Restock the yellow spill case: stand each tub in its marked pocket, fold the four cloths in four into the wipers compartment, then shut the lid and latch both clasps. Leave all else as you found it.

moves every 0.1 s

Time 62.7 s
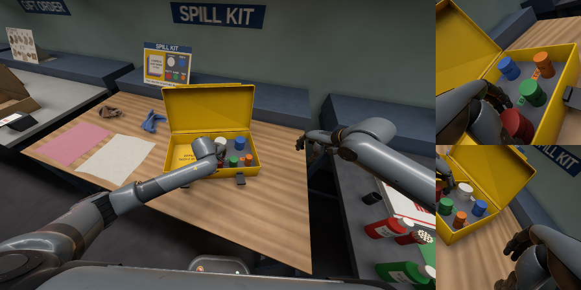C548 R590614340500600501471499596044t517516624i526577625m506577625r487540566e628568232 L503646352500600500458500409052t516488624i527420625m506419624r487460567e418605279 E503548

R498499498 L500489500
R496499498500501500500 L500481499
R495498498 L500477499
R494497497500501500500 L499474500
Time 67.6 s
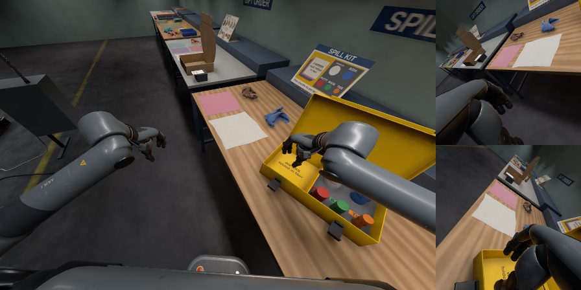C548 R569607329501600501487499599044t517516624i526577625m506577625r487540566e628569233 L444607335500600500478500402052t516488624i527420625m506419624r487460567e382585245 E503548

B494499578
B494499574
B495500570
R501500499 L501500500 B495500566
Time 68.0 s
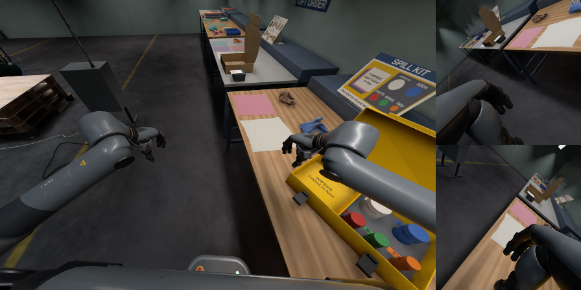C548 R569607329501600501487500599044t517516624i526577625m506577625r487540566e628568236 L444607334500600500478500402052t516488624i527420625m506419624r487460567e381585241 E503548

B496500560
B496500555
B496500549
L501499500 B497500543
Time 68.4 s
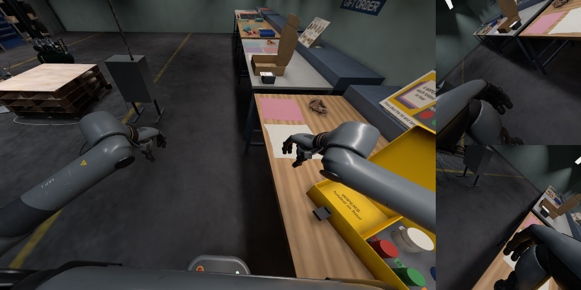C548 R569607329501600501487500599044t517516624i526577625m506577625r487540566e628568233 L444607335500600500478500402052t516488624i527420625m506419624r487460567e382585245 E503548

R501500499500501500500 B498500535
B498500528
B498500520
L501500500 B499500513
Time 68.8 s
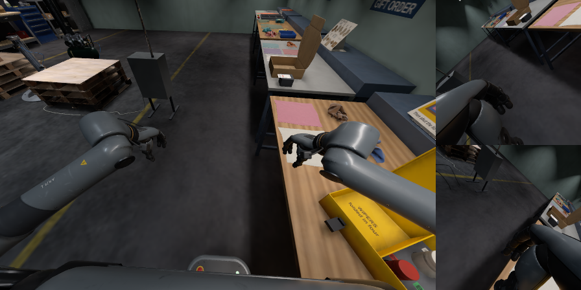C548 R569607328501600500488500599044t517516624i526577625m506577625r487540566e628568233 L444607335500600500478500402052t516488624i527420625m506419624r487460567e382585245 E503548

R501500499 L501500500500501500500 B500500506
B502500501
B507500499
R500500501 B513500499
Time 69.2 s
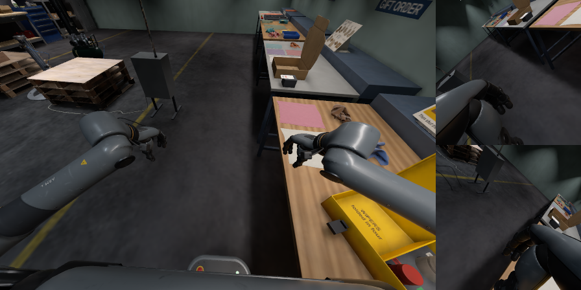C548 R569607329501600501488499599044t517516624i526577625m506577625r487540566e628569233 L444606335500600500477500403052t516488624i527420625m506419624r487460567e382585246 E503548

B519500500
B525500500
B530500500
B535500500
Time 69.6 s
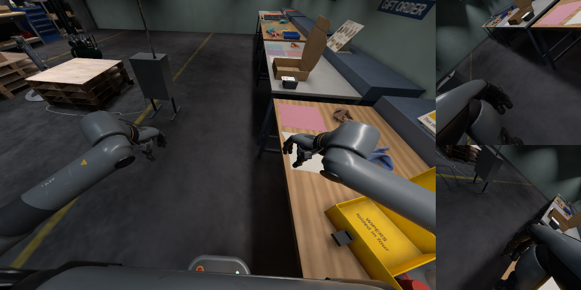C548 R569607329501600501488499599044t517516624i526577625m506577625r487540566e628568233 L444607335500600500477500403052t516488624i527420625m506419624r487460567e382585246 E503548

B540500500
B545500500
B550500500
B554500500
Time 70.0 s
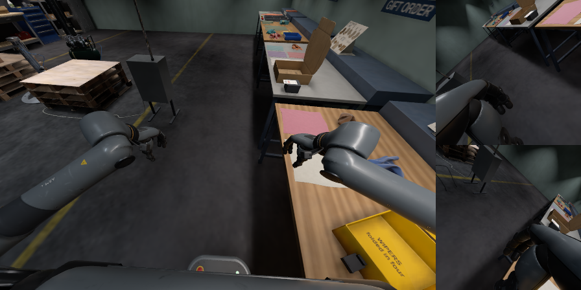C548 R569607329501600501488499599044t517516624i526577625m506577625r487540566e628568233 L444607335500600500477500403052t516488624i527420625m506419624r487460567e382585246 E503548

B557500500
B561500500
B564500500
B567500500
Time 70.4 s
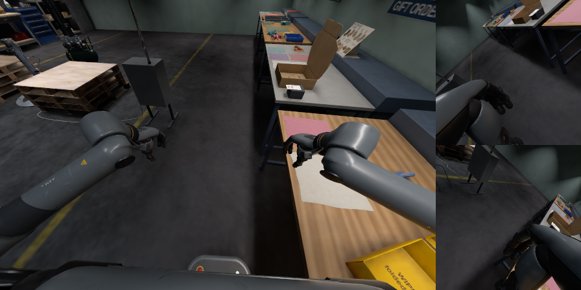C548 R569607329501600501488499599044t517516624i526577625m506577625r487540566e628569233 L444607335500600500477500403052t516488624i527420625m506419624r487460567e382585246 E503548

B569500500
B571500500
B572500499
B573500499
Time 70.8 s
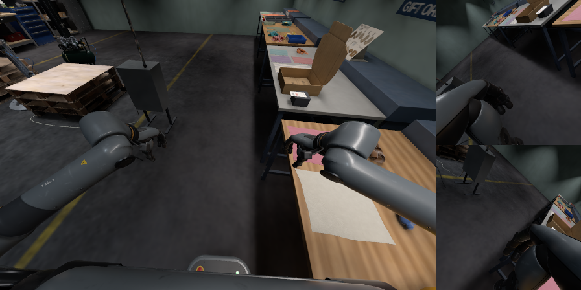C548 R569607328501600500488500599044t517516624i526577625m506577625r487540566e628568232 L444607335500600500477500403052t516488624i527420625m506419624r487460567e382585245 E503548

B575500500
B575500500
B574500500
B573500500
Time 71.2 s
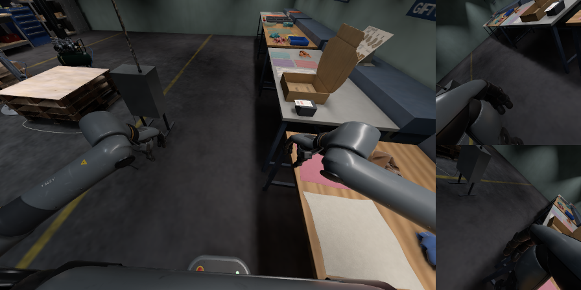C548 R569607328501600500488500599044t517516624i526577625m506577625r487540566e628568232 L444607335500600500477500403052t516488624i527420625m506419624r487460567e382585245 E503548

B572500500
B570500500
B568500500
B567500500
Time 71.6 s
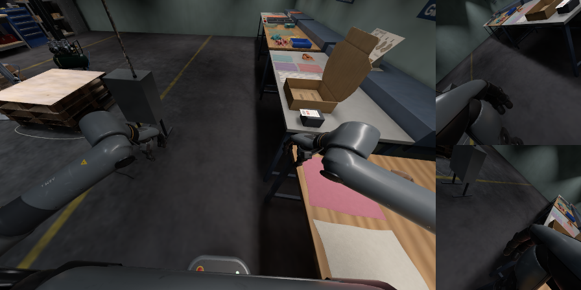C548 R569607328501600501488500599044t517516624i526577625m506577625r487540566e628568233 L444607335500600500477500403052t516488624i527420625m506419624r487460567e382585245 E503548

B563500500
B560500500
B556500500
B552500500
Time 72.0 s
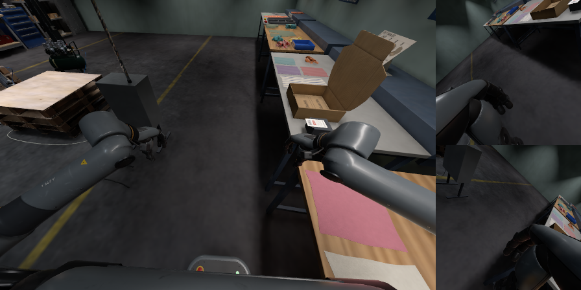C548 R569607328501600500488500599044t517516624i526577625m506577625r487540566e628568232 L444607335500600500477500403052t516488624i527420625m506419624r487460567e382585245 E503548

B547499500
B543499500
B538500501
B533500502
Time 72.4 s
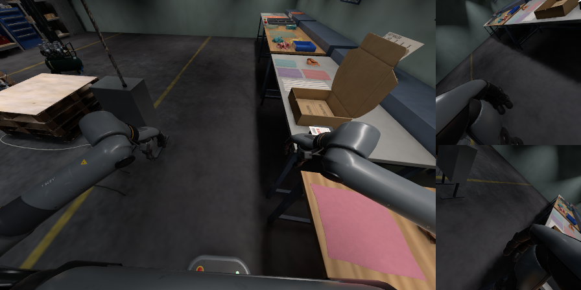C548 R569607328501600500488500599044t517516624i526577625m506577625r487540566e628568232 L444607335500600500477500403052t516488624i527420625m506419624r487460567e381585245 E503548

B528500501
B522500499
B516500500
B511500500
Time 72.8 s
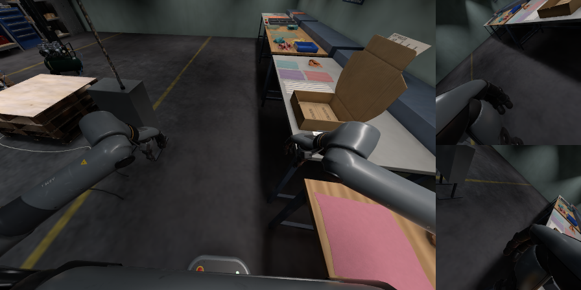C548 R569607328501600500488500599044t517516624i526577625m506577625r487540566e628568233 L444607335500600500477500403052t516488624i527420625m506419624r487460567e382585245 E503548

B506500500
B501500497
B499500492
B500500485
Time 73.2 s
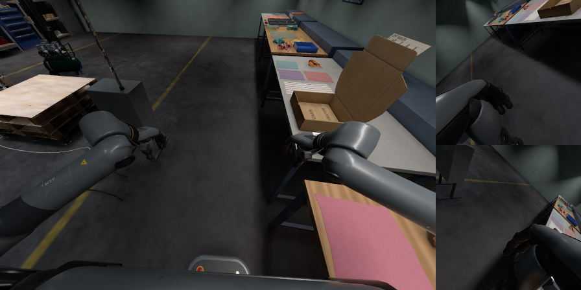C548 R569607328501600500488500599044t517516624i526577625m506577625r487540566e629568232 L444607335500600500477500403052t516488624i527420625m506419624r487460567e382585245 E503548

B500500477
L502500502 B500500471
R501501500 B500500465
R501500499 B500500459
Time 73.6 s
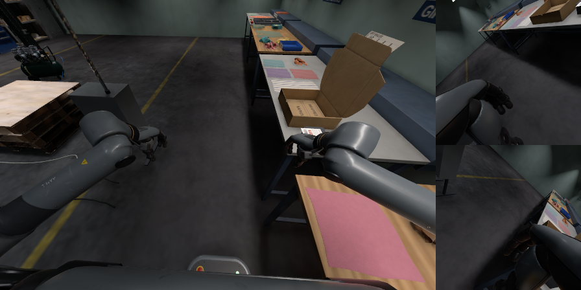C548 R569607328501600500488500599044t517516624i526577625m506577625r487540566e629568230 L445607335500600500477500403052t516488624i527420625m506419624r487460567e382585247 E503548

B500500453
B500500448
R501500500 B500500444
B500500439
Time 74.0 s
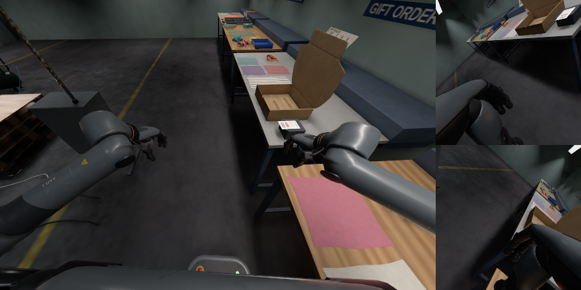C548 R569607328501600501488500599044t517516624i526577625m506577625r487540566e629568229 L445607335500600500477500403052t516488624i527420625m506419624r487460567e382585248 E503548

L501500500 B500500434
B500500429
R501500499 B500500425
B500500422
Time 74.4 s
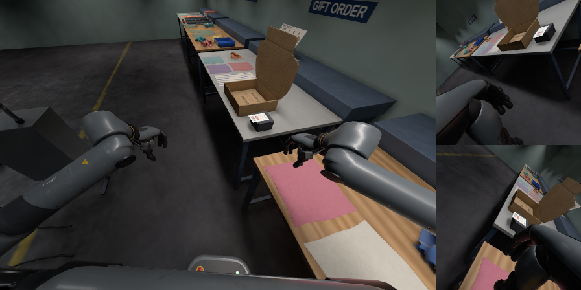C548 R570607328501600500488500599044t517516624i526577625m506577625r487540566e628568232 L445607335500600500477500403052t516488624i527420625m506419624r487460567e382585246 E503548

B500500420
B500500418
B500500416
B500500414
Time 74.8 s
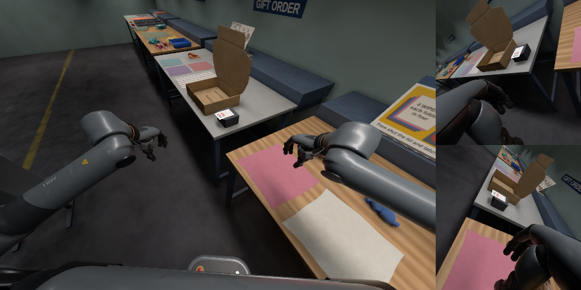C548 R570607328501600500488500599044t517516624i526577625m506577625r487540566e628568232 L445607335500600500477500403052t516488624i527420625m506419624r487460567e382585246 E503548

B500500413
B500500414
B500500414
B500500415
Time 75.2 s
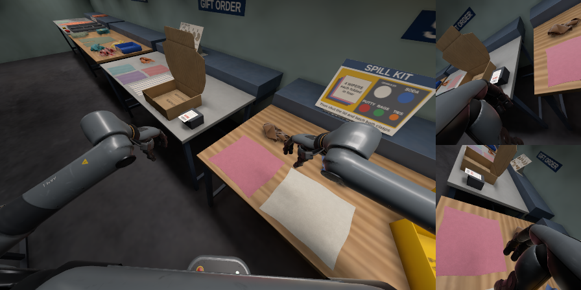C548 R570607328501600500488500599044t517516624i526577625m506577625r487540566e628568232 L445607335500600500477500403052t516488624i527420625m506419624r487460567e382585246 E503548

B500500417
B500500419
B500500422
B500500425
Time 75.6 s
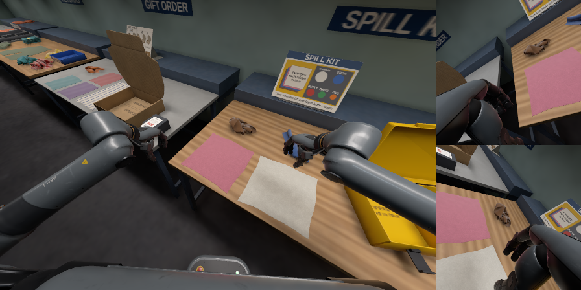C548 R570607328501600501488500599044t517516624i526577625m506577625r487540566e628568232 L445607335500600500477500403052t516488624i527420625m506419624r487460567e382585246 E503548

B500500429
B500499433
B500499438
B500499442
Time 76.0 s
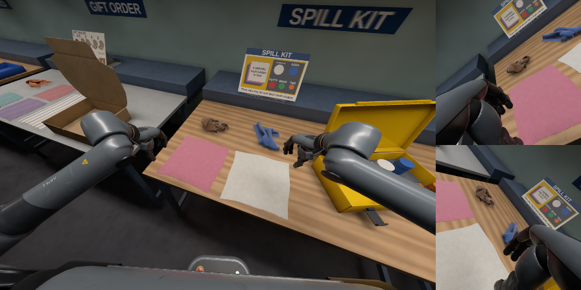C548 R570607328501600501488500599044t517516624i526577625m506577625r487540566e628568232 L445607335500600500477500403052t516488624i527420625m506419624r487460567e382585246 E503548

B500499448
B500499454
R499499500 L499500499 B500499460
B500499466
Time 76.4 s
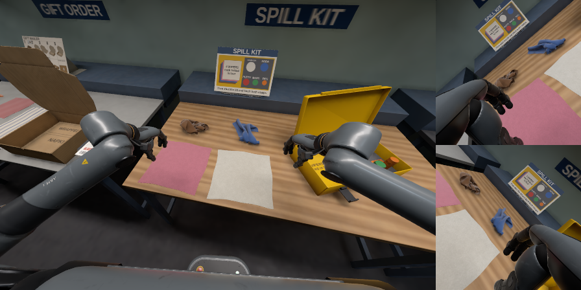C548 R570607328500600501488500599044t517516624i526577625m506577625r487540566e628568230 L445607335500600500477500403052t516488624i527420625m506419624r487460567e382585248 E503548

R499500500 B500499472
B500499478
L499500500 B500499485
R499500501 B499499492
